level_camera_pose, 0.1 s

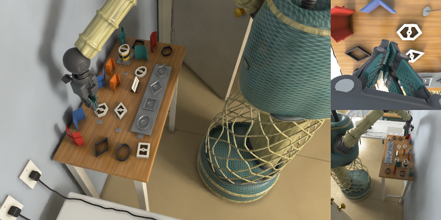R -285 823 640, -1 100 0, 53 1 85, 2. Base. Camera 1811, 1 80 60, 100 -1 0
R429706410499600500553501585002 B500500500

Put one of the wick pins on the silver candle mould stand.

R442706417500600500553500585000
